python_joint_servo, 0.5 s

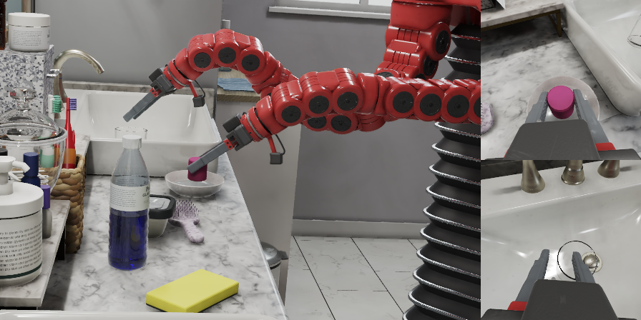R joints 9 19 30 18 18 -32 29, 565 -680 999, 28 -65 -71, -93 -35 -4, 36. L joints -13 29 -16 2 18 -15 -26, 685 -380 961, 35 -69 -63, -89 -45 0, 38. Torso joints 629. Camera 1957 628 1400, -79 -56 -25, -59 80 7
right.servo_j([0.159, 0.323, 0.516, 0.317, 0.314, -0.555, 0.502])
right.gripper.move(0.036)
left.servo_j([-0.233, 0.502, -0.274, 0.033, 0.310, -0.270, -0.452])
left.gripper.move(0.038)
torso.move(0.629)

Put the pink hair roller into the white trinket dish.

right.servo_j([0.138, 0.373, 0.519, 0.317, 0.254, -0.594, 0.416])
left.servo_j([-0.274, 0.489, -0.246, 0.029, 0.330, -0.256, -0.500])
left.gripper.move(0.058)
